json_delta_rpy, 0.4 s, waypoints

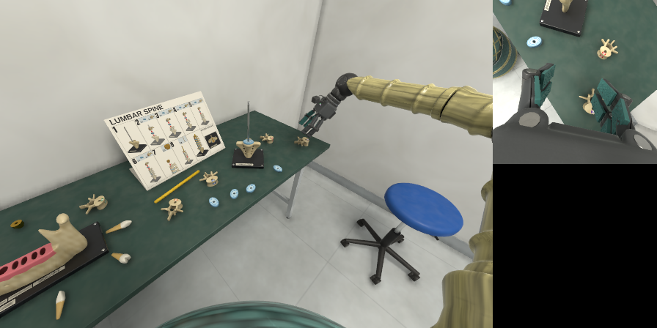R 874 -364 142, 9 52 -85, 98 -19 -1, 76. Base. Head -6 40. Camera 135 -10 572, 76 -8 -65, -10 -99 0

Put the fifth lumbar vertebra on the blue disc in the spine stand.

{"arm": {"position": {"x": 74.1, "y": -43.3, "z": -58.3}, "rotation": {"roll": 4.9, "pitch": -1.3, "yaw": 8.2}}}
